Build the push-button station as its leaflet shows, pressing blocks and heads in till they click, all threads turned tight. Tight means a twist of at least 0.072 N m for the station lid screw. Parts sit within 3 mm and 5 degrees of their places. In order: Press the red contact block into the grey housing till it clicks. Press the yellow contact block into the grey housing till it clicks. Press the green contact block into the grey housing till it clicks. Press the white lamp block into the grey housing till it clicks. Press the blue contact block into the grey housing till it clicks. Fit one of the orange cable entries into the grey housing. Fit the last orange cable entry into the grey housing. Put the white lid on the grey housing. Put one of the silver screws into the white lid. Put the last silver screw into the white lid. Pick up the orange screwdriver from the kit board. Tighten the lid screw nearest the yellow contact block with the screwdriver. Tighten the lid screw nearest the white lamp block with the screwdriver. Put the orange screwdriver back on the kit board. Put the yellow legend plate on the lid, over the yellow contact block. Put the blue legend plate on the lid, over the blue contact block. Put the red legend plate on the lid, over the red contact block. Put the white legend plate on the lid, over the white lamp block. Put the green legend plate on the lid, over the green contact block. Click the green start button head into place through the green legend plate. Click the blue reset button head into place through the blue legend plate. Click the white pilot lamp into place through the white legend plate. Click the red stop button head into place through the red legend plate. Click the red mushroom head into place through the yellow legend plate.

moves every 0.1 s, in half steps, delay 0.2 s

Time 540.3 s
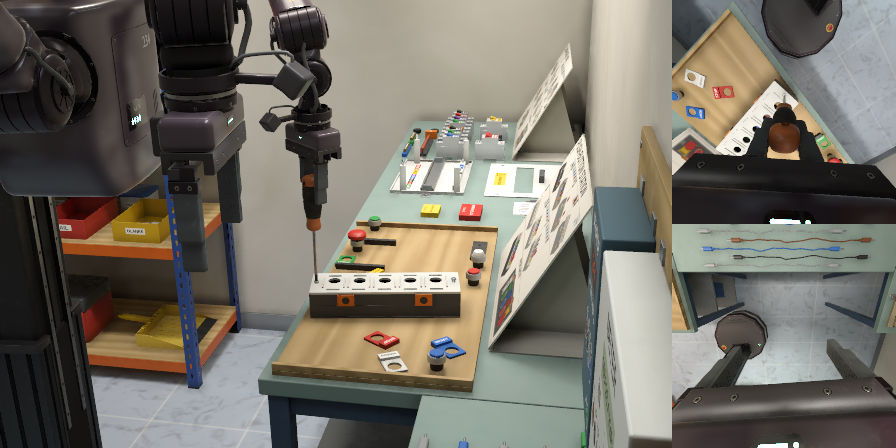C521 R463579435500600500485500401110e391500459 L480628605498600499447500585030e461529671

L499506504
hold
hold
L499500504501498498500
L497496503501488498500
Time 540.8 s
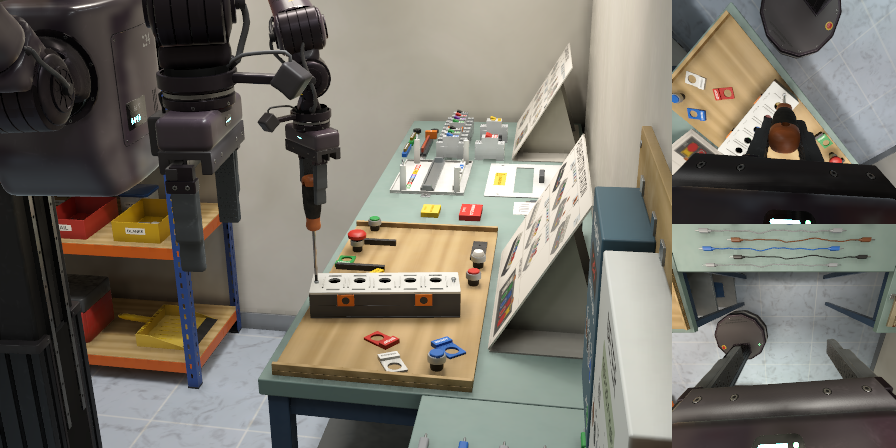C521 R463579434500600500485500401110e391500459 L480628605499600499447500585030e462529671

L497496503502450499500
L494498505502412501500
L494500505500396500500e498508506
L494500505501392498500
L493500504500392500500
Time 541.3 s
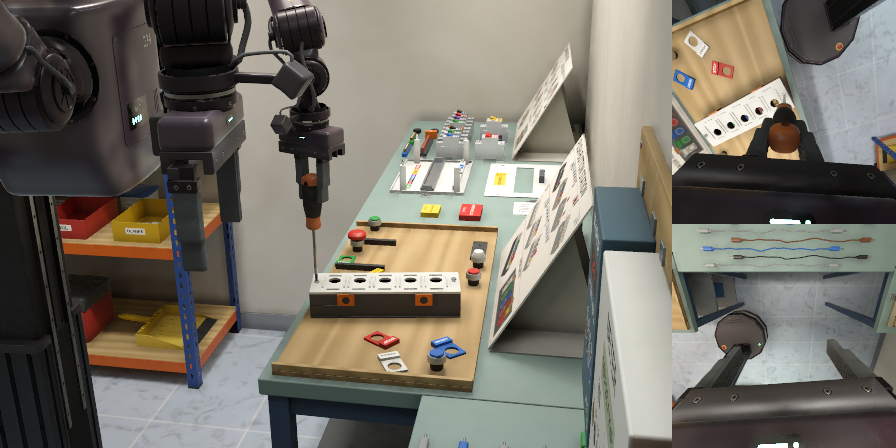C521 R463579435500600500485500401110e391500459 L480628605500600499410500543030e461531672

L493500504500392500500e501506502
L493500502500392500500
L494500500500398500500
L496504501500438500500
L497506503
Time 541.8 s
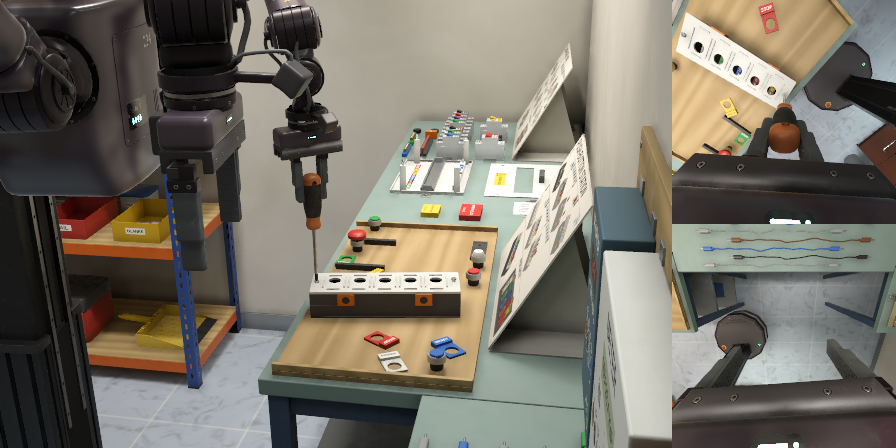C521 R463579435500600500485500401110e391500459 L478628605502600499419501442030e461533673

L497506503499508502500
L497508503501522502500
L497516503501526502500e509498492
L499526504499526502500e509502492
L499528504499536502500
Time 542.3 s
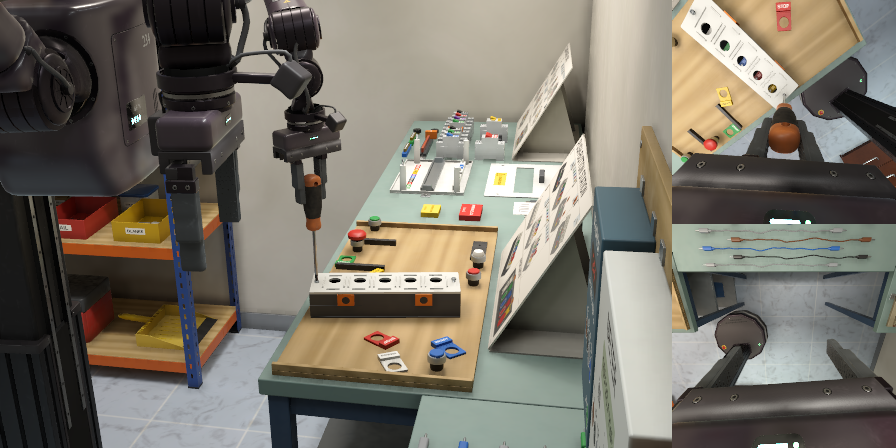C521 R463579434500600500485500401110e391500459 L479628605501600499414501449030e461533673

L499526504499544502500
L498518506499532502500
L498508506
L498506506499508502500
L497506503500510500500
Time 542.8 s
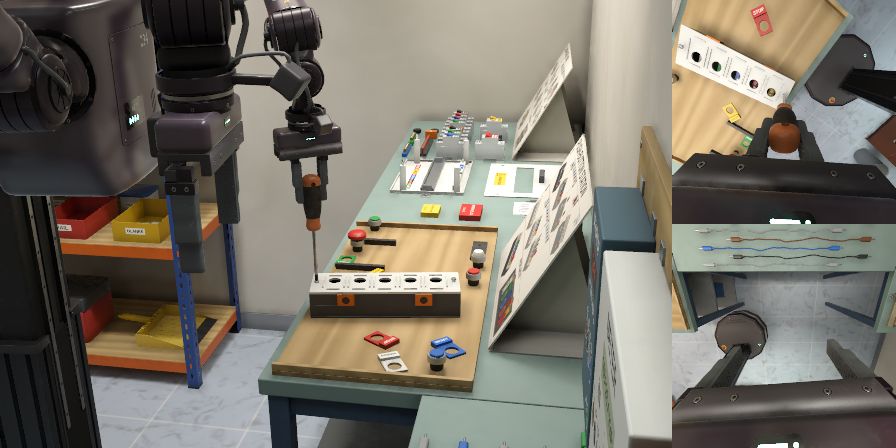C521 R463579434500600500485500401110e391500459 L479628605501600499404500473030e461533673

hold
hold
hold
hold
L499516504499510502500
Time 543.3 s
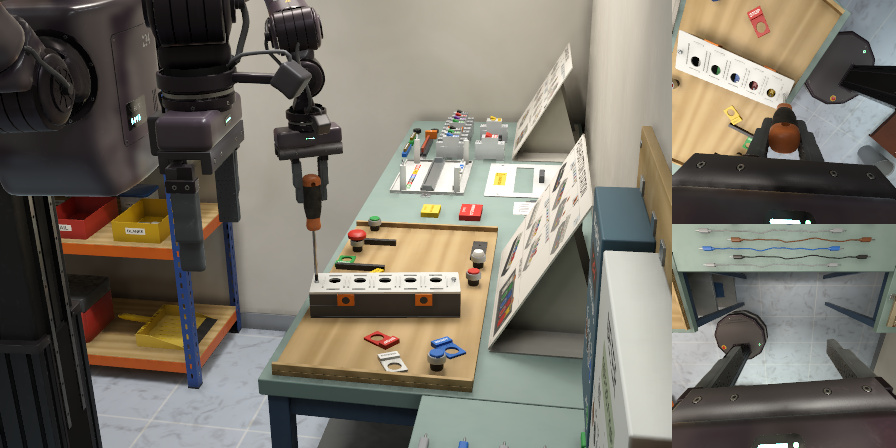C521 R463579434500600500485500401110e391500459 L479628605501600499403501477030e461532673

L501526504500522500500
L499528504500536500500
L501526504500544500500
L500518506499530502500e503500497
L500508506499512502500e500498500
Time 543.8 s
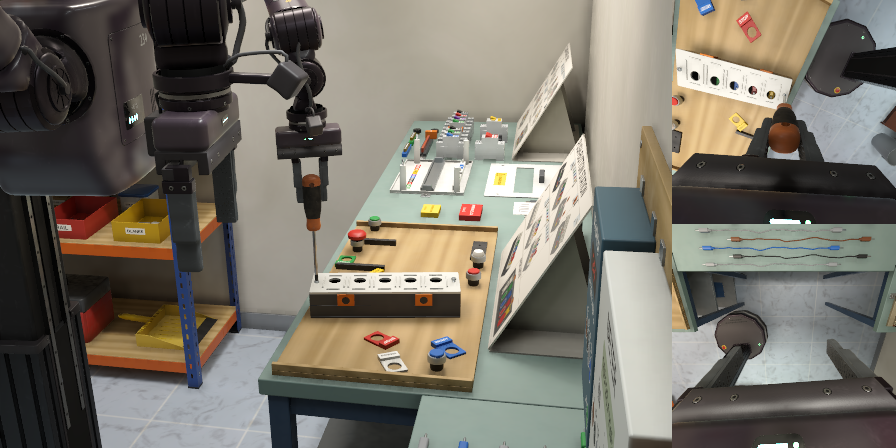C521 R462579434500600500485500401110e391500459 L479628605501600499400501500030e462532672

L498506506500508500500e501498498
L497506503501508498500
L495506503501506498500
hold
hold
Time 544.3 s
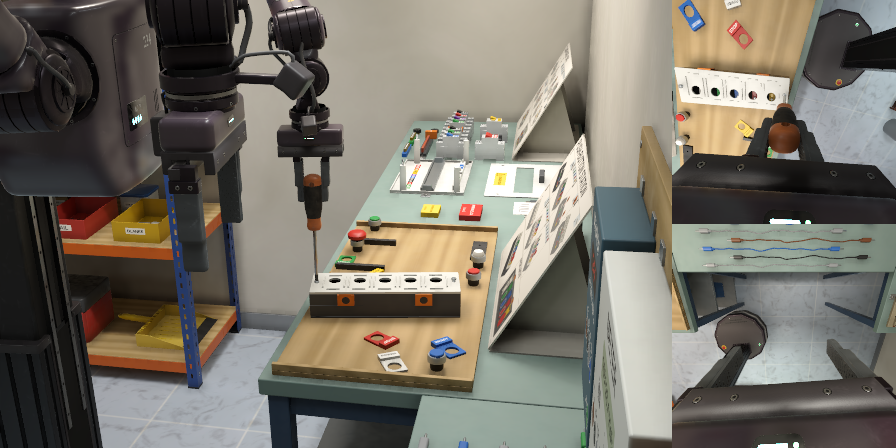C521 R463579435500600500485500401110e391500459 L479628605500600499400500508030e461532673

hold
L499516504502510501500
L499526504500522500500
L499528504500536500500
L499526504500544500500
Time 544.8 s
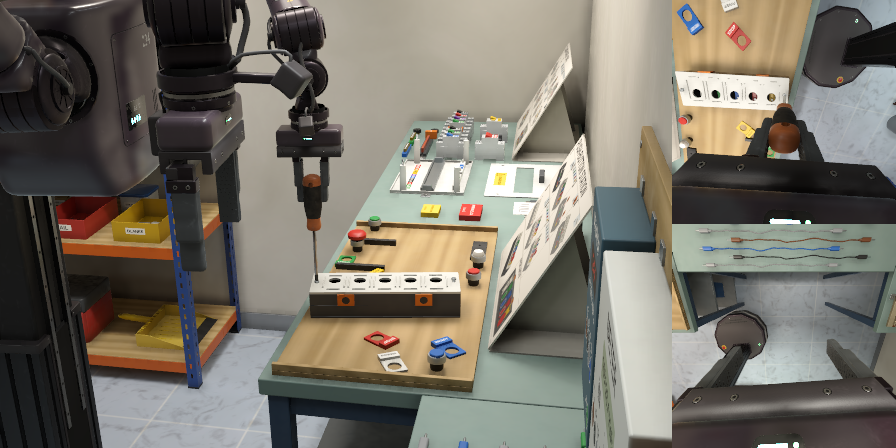C521 R462579434500600500485500401110e391500459 L479628605500600499402500519031e461531672

L501518504500530500500
L500508506500512500500
L498506506500508500500
L497506503501510498500
L497506503501508498500
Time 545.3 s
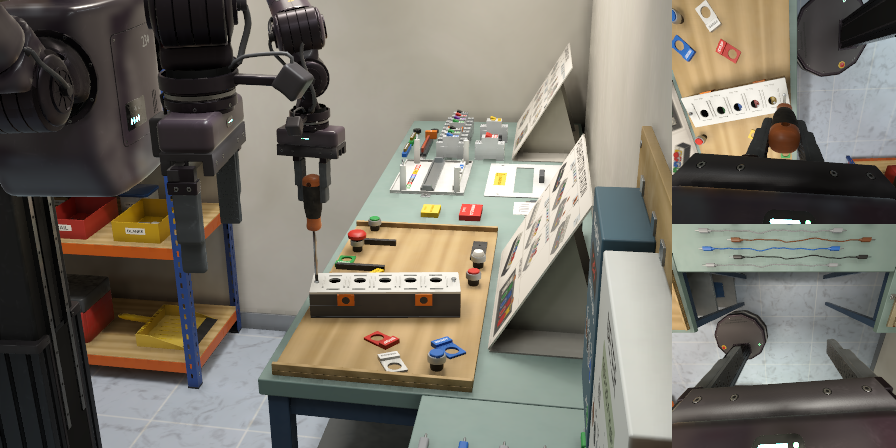C521 R463579434500600500485500401110e391500459 L480628605499600499407499537030e461531672

L497506503
hold
hold
L499516504500510500500
L499526504500520500500
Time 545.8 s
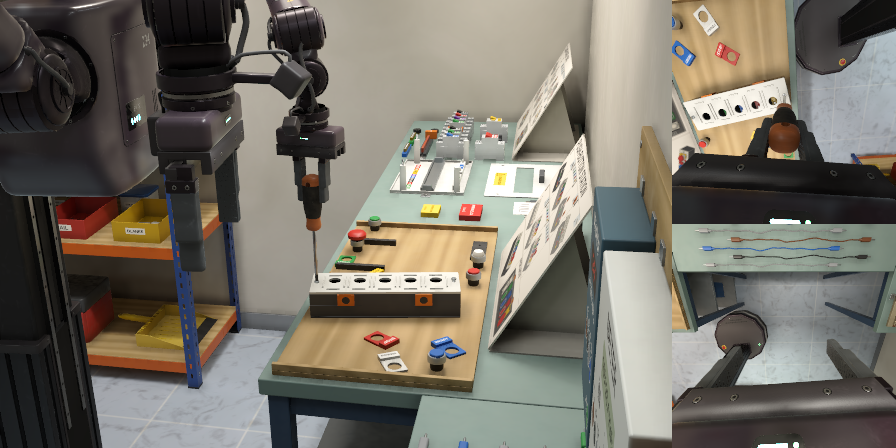C521 R463579434500600500485500401110e391500459 L480628605499600499408500540030e461531672

L499528504500536500500
L499526504500544500500
L499518504500532500500
L498508506e503516505
L498506506500508500500
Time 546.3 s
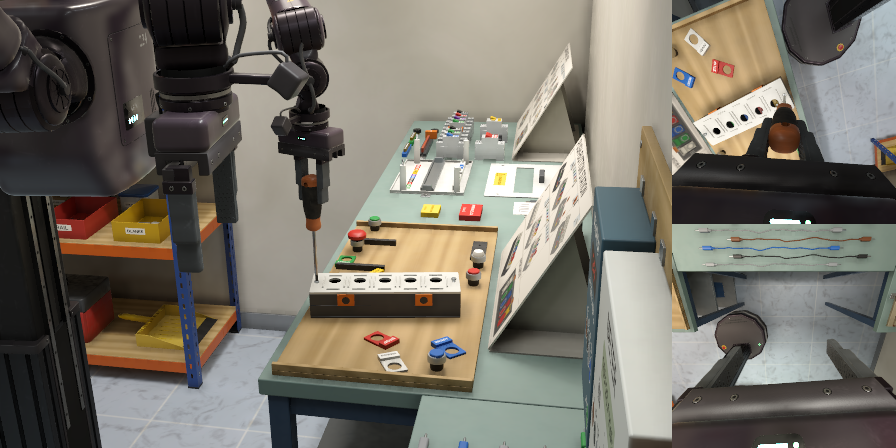C521 R463579434500600500485500401110e391500459 L480628605499600499422500563030e462531671

L499506504500510500500
L497506503501508498500
hold
hold
hold
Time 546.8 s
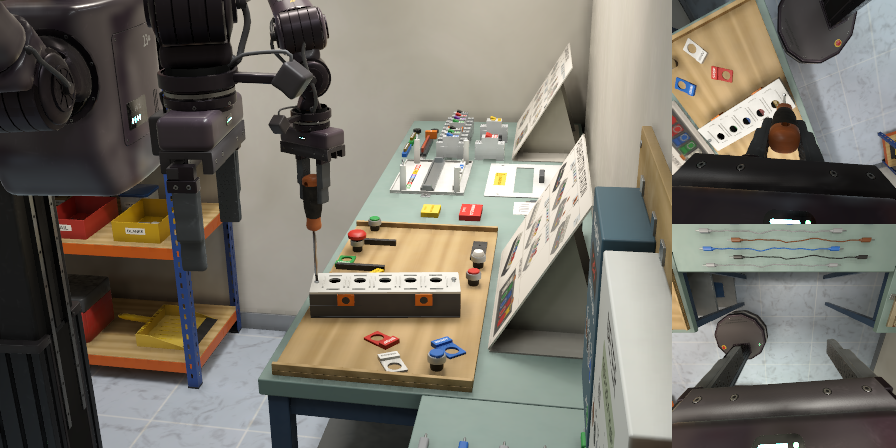C521 R463579434500600500485500401110e391500459 L480628605499600499425500566031e462533672

L499518504500512500500
L499526504500522500500
L497528503501536498500
L499526504500546500500
L501518504500534500500
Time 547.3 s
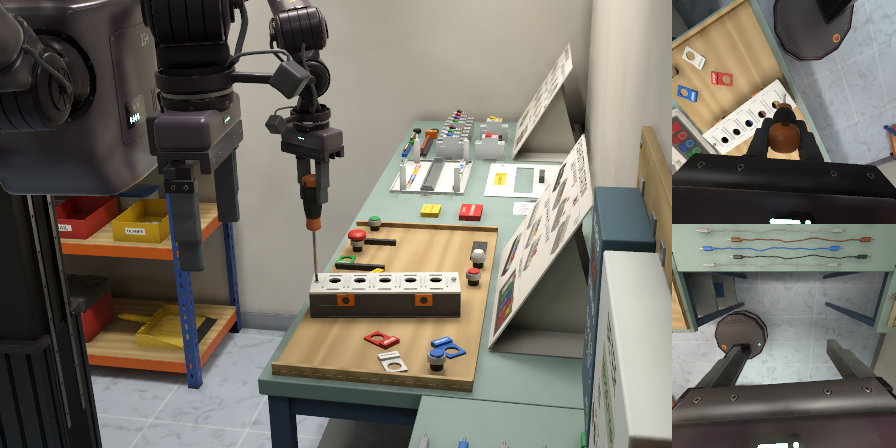C521 R462579434500600500485500401110e391500459 L480628605499600500435500576030e462532672

L499508504
L498506506500508500500
L497506503500510500500
L497506503501510498500
hold
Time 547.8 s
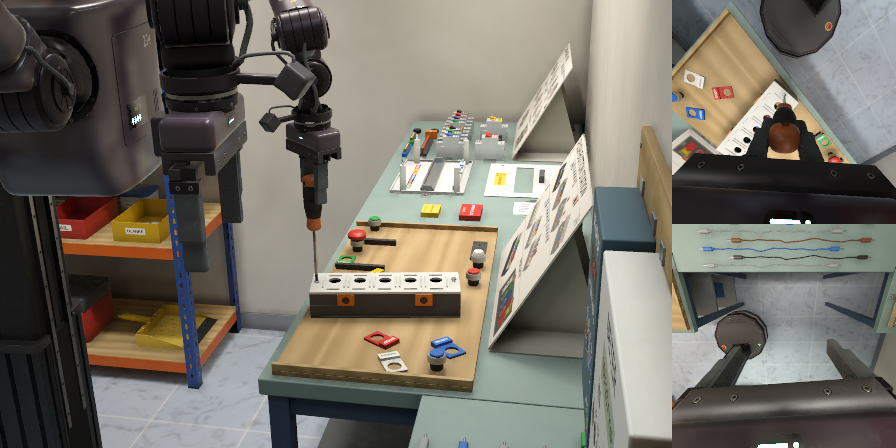C521 R463579435500600500485500401110e391500459 L480628605498600499448500586030e462532672

hold
hold
L499502504500500500500
L499496504500488500500
L496496505501448498500e498498501
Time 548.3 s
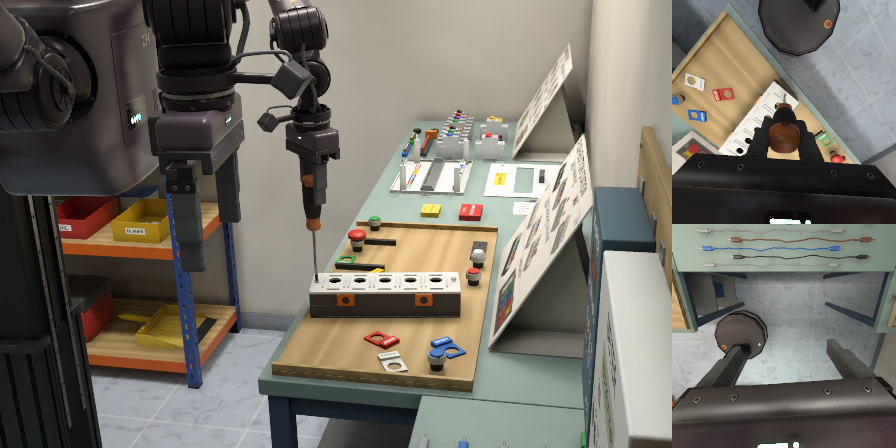C521 R463579434500600500485500401110e391500459 L480628605499600499449500586030e462532672

L494498505501408498500
L494498505501390498500
L494500505500386500500e501510504
L494500505500386500500
L494500505500386500500e500504500
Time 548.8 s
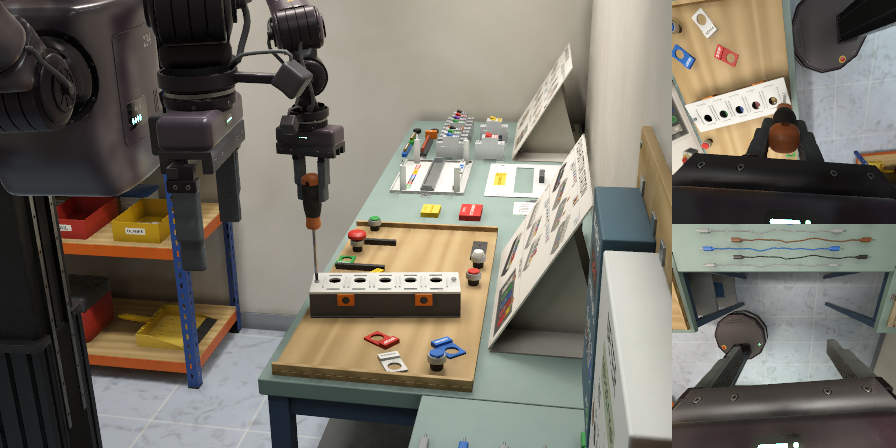C521 R463578435500600500485500401110e391500459 L479628606500600499402500522031e461534673

L495500503500386500500
L493500502500386500500
L494500500502386501500e509504496
L494500500502386501500
L494500498500386500500e509500492
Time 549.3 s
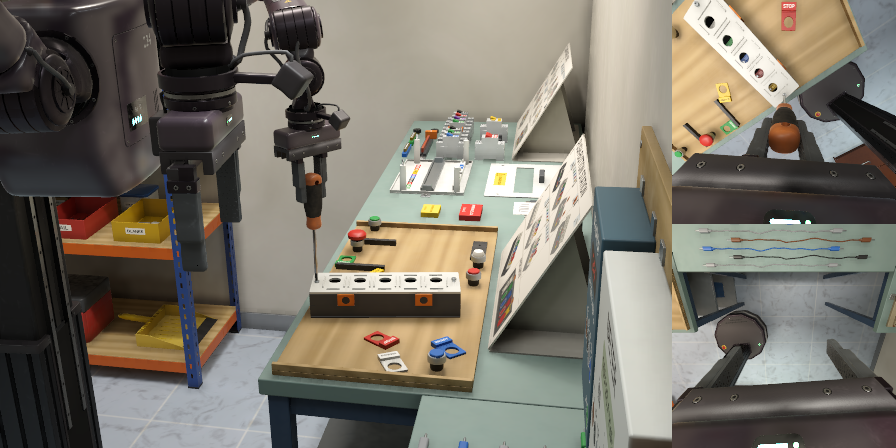C521 R463578435500600500485500401110e391500459 L479628606501600499435500424030e461536674

L494500498500386500500
L496500499500384500500
L499500498499384502500e509502492
L499500498499386502500e508486488
L499500498499386502500e506484487
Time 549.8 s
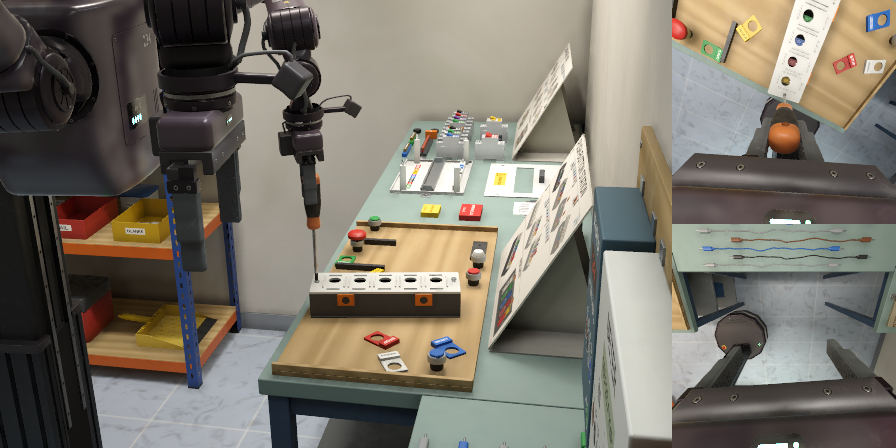C521 R463579435500600500485500401110e391500459 L478628605501600501537500407030e463537673

L499500498500386500500
L498500499500386500500
L500498500499386502500e505504497
L502500501499384502500
L502500501500384500500e504490495
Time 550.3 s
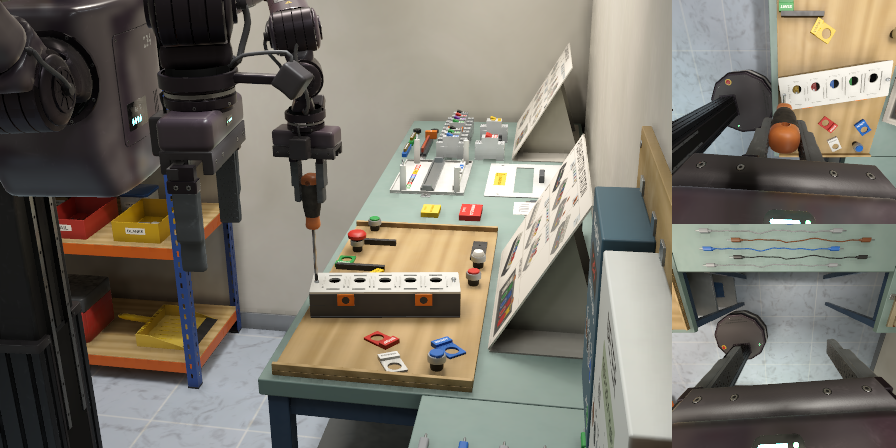C521 R463579435500600500485500401110e391500459 L479628604500600501599500489030e464536671

L501500502500394500500e499486498
L499502502500434500500
L498506501
L498506501500508500500
L498508501498524499500
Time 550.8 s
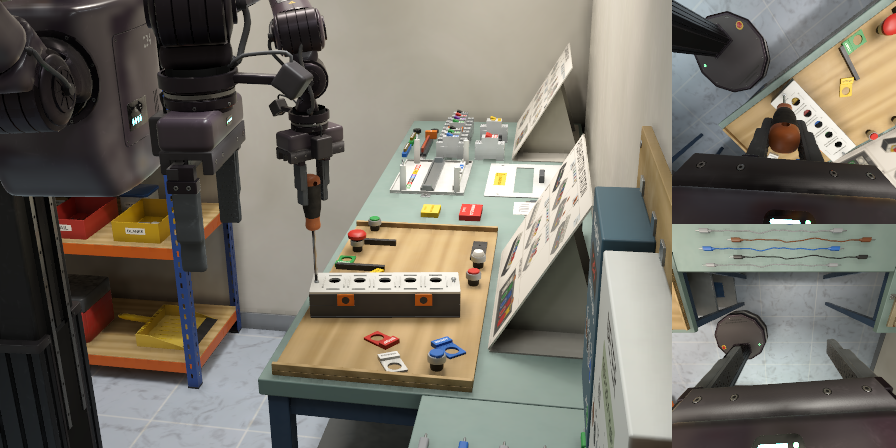C521 R463579435500600500485500401110e391500459 L479628604499600501581500558030e464534671

L497518503498526501500
L497526503498526501500
L495528503498538499500
L495526503498546501500e506506495
L497518503498534501500e501498498
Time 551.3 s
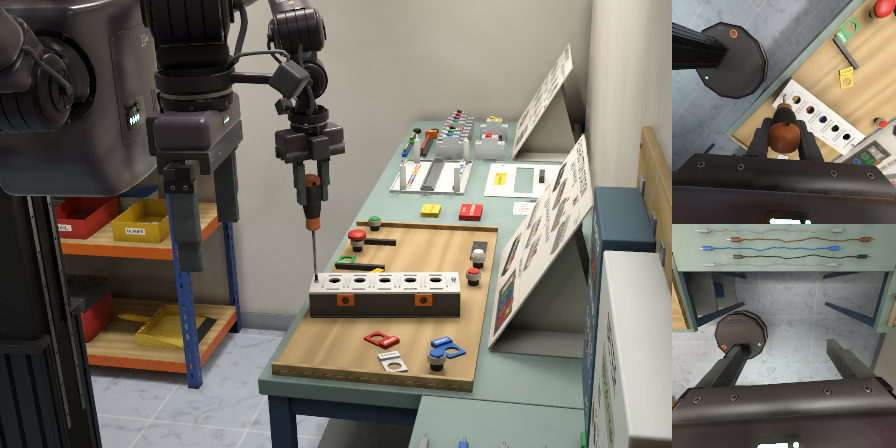C521 R462579434500600500485500401110e391500459 L479628603500600502592499538030e465534670

L497508503498516501500e498500501
L497506503498512501500
L495506503498512499500
L495506503498510499500
L495506503
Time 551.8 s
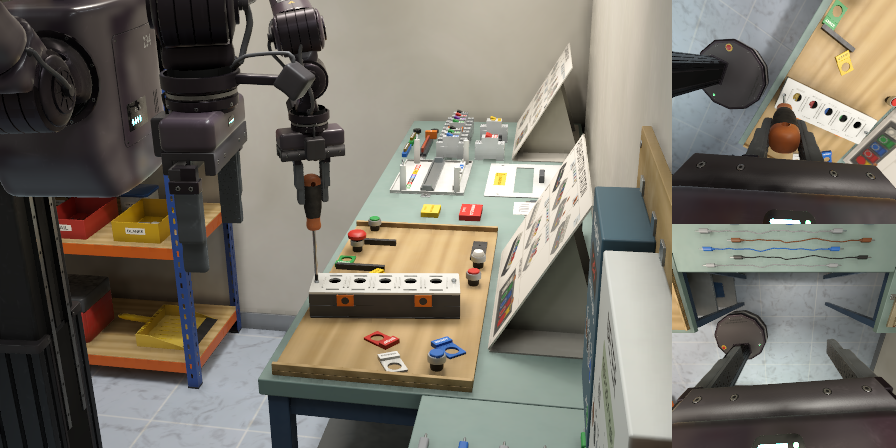C521 R463579435500600500485500401110e391500459 L479628604499600501597500523030e464533670

hold
hold
L497494503500498500500
L499486502500496500500
L513484499
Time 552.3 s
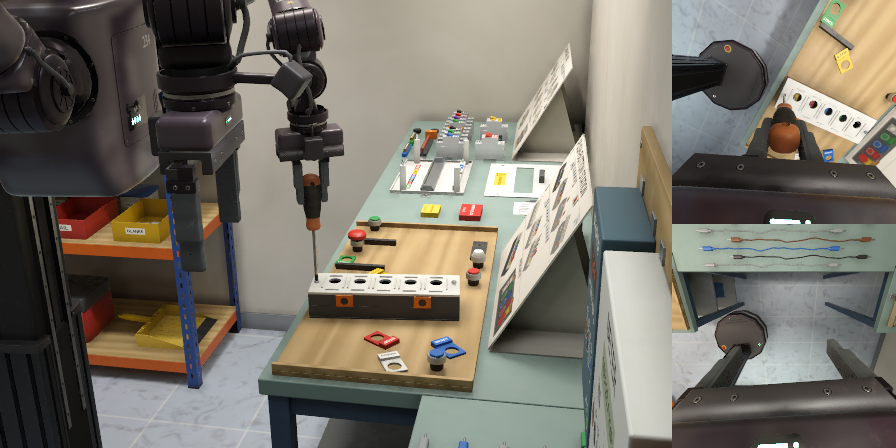C521 R463579435500600500485500401110e391500459 L479627604500600501597500523031e464533670

L532490497500502500500
L558494494500498500500
L583496493498492499500
L605494491498488499500e531492459
L618494488499486498500e536488446
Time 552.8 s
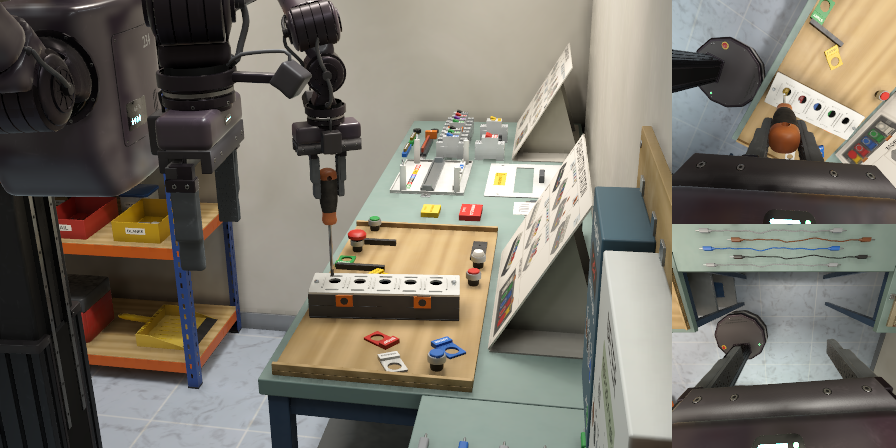C521 R463579435500600500485500401110e391500459 L492625602499600501597501525031e467533667

L622492487501486498500e541496437
L622492487501486498500e541502431
L616492488499486498500e538502428
L605492489499488498500
L585492493499490498500
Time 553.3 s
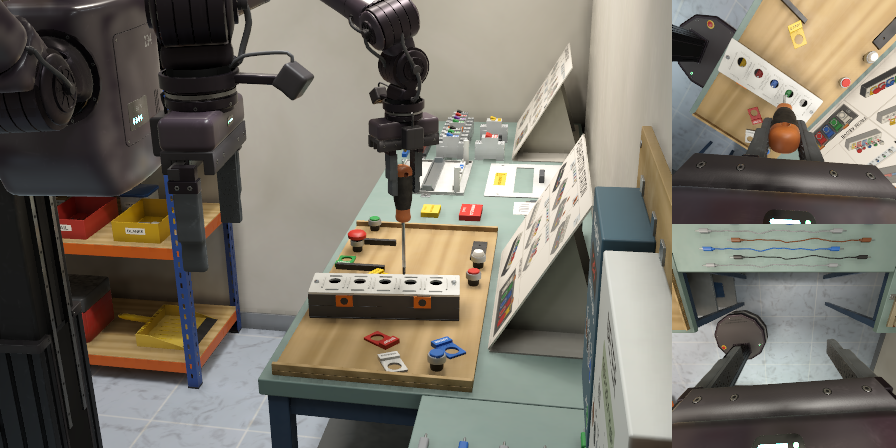C521 R463579434500600500485500401110e391500459 L525624598499600500592501538030e477531650

L559498496
L534504499501496498500
L515510500
L504508501498498499500
hold
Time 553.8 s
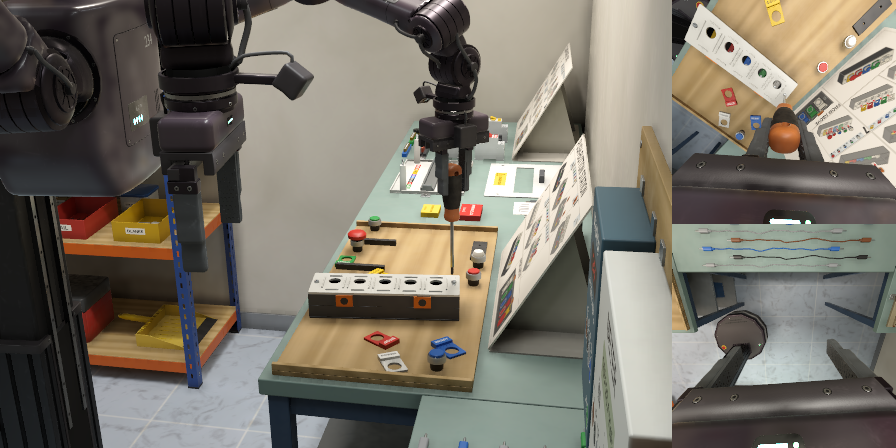C521 R463579434500600500485500401110e390500459 L541625596500600500590500543030e482534639

hold
hold
L498500501
L496502501
L495504503
L497504503
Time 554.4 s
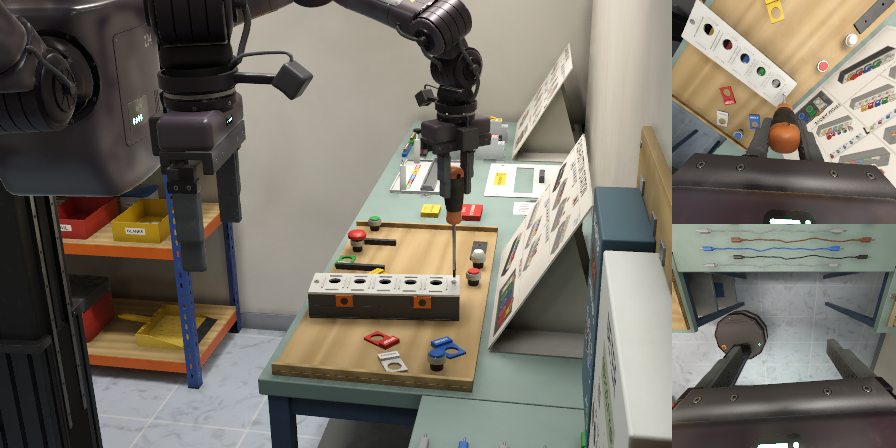C521 R463579434500600500485500401110e390500459 L541625596500600499590501544030e482535639

L497506503
L497506503
L497506503
L498506501
hold
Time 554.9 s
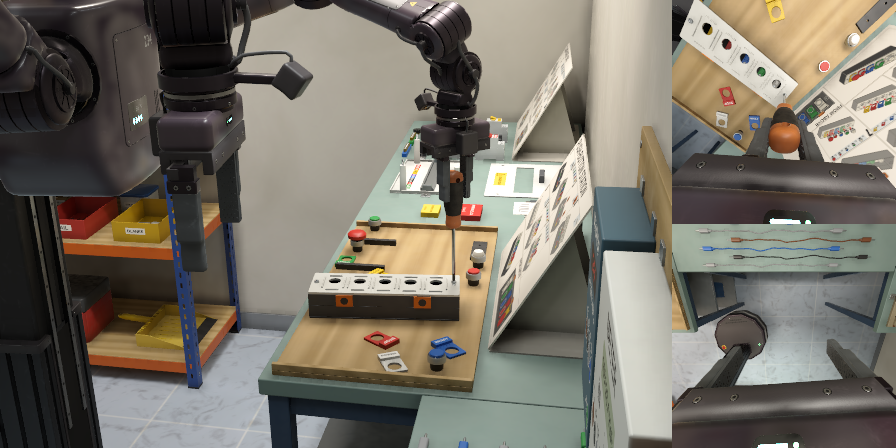C521 R463579435500600500485500401110e390500459 L541627596500600499590500544030e482536639

hold
hold
L497504503500548500500
L497504503500596500500e499482483
L494504505500612500500e500488485
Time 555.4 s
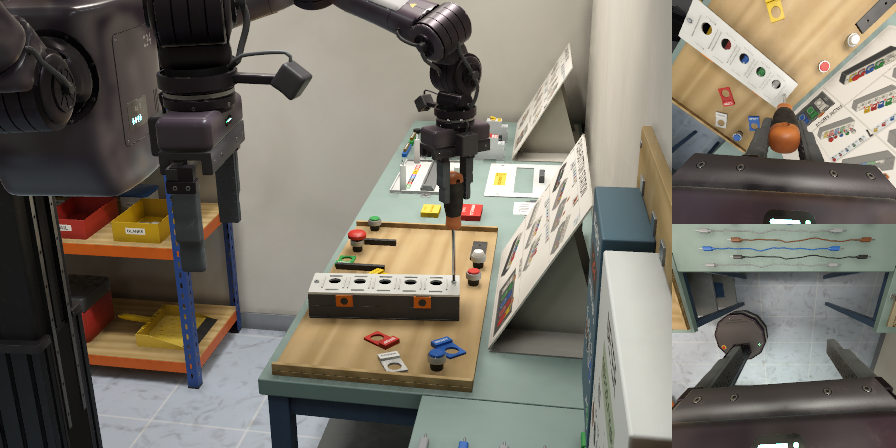C521 R463579434500600500485500401110e391500459 L541627596500600500592500539030e482535638

L494504505500612500500e502500492
L494504505500614500500e502500494
L496504505500614500500e505504491
L496504505500614500500e504508493
L496504505500614500500e504506495
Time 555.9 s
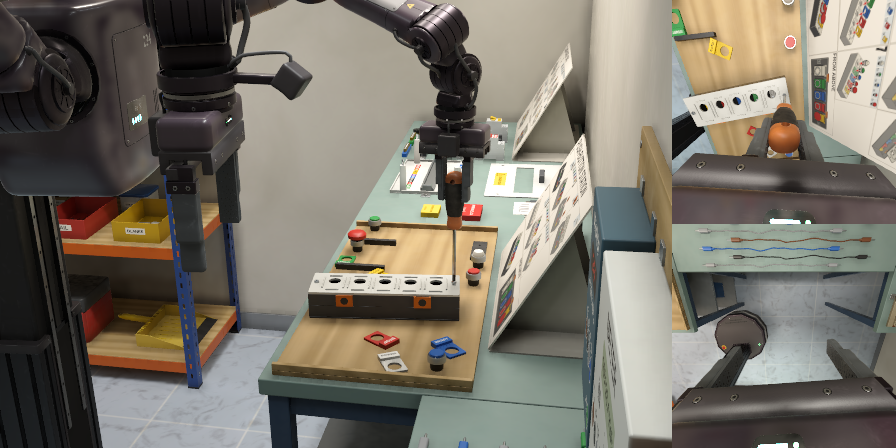C521 R463579434500600500485500401110e391500459 L540627596500600500580500440030e482532637

L496506505500614500500e504506495
L496508505502614501500e504508495
L496508505502614501500e504510495
L496508507500614500500e503506497
L498508508500614500500e503506497
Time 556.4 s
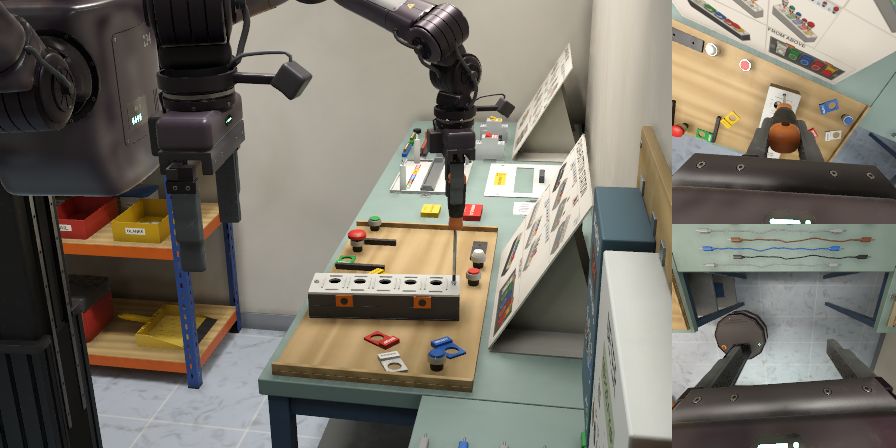C521 R463579434500600500485500401110e391500459 L540627596500600501486501401030e482533637

L498508506500614500500e504508495
L498508506502614501500e504508493
L498508506502614501500e504506495
L498508506500612500500e504504495
L498508506500612500500e502502492
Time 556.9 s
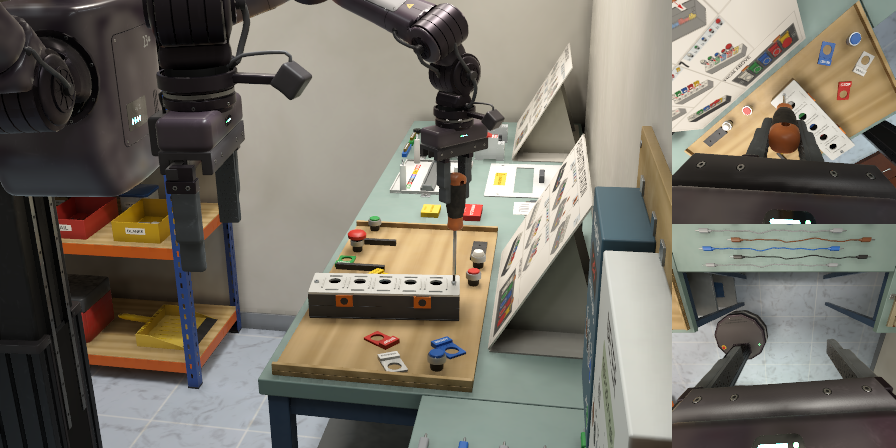C521 R463579434500600500485500401110e391500459 L541627597500600500403500475030e482533638

L499508504501614498500e502494486
L499508502502606499500
L499508504502566499500
L499508504500524500500
hold
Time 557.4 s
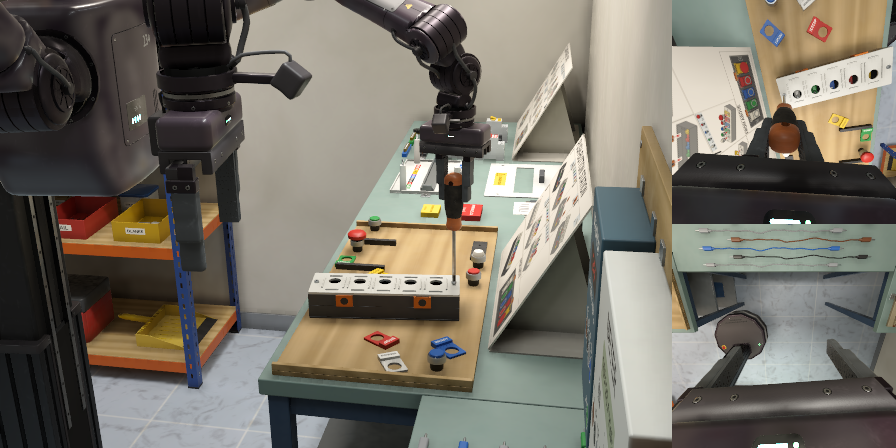C521 R463579434500600500485500401110e391500459 L541627597501600500421501562030e481530636

hold
L497502503501498498500
L497496503501486498500
L496496505501446498500
L496498505500406500500
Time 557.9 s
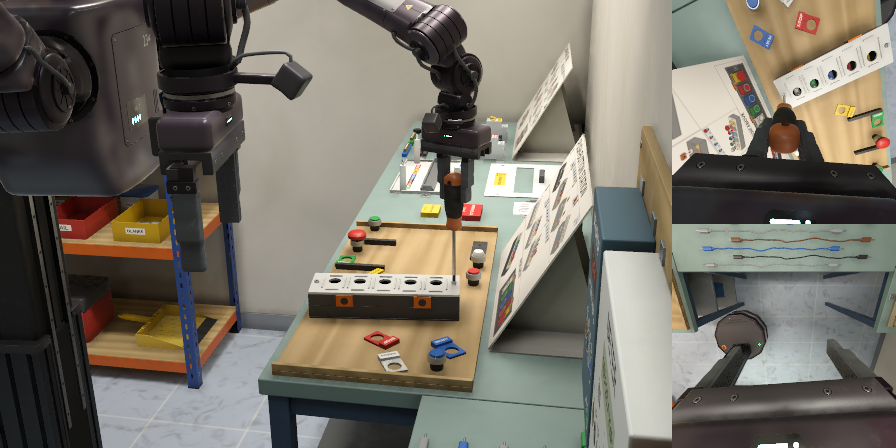C521 R463579435500600500485500401110e391500459 L541627597500600500421500562030e481530636

L494498505500390500500
L495498503500386500500
L493500502500386500500
L496500501500388500500
L496500501500386500500e504512495
